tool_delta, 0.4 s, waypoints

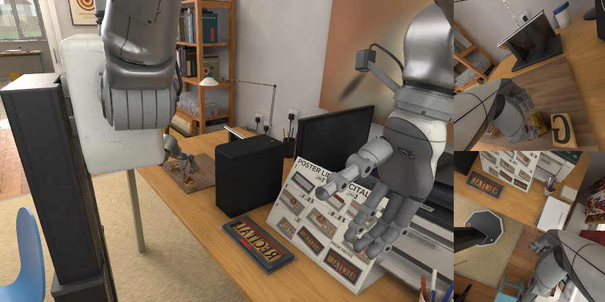R 146 223 308, -74 61 -28, 57 79 22, 104, tips 9 -10 133, 25 112 135, 7 113 135, -11 113 131. L -198 696 1313, 2 100 3, -49 4 -87, 38, tips 14 -24 135, 25 -77 135, 7 -78 135, -11 -43 71. Base. Camera 750, 0 40 92, 100 0 0

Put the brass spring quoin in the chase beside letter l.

R500500500500500500500t500500500i500500500m500500500r500500500 L500501518500500501500t500500500i500501500m500500500r500500500 B500500500
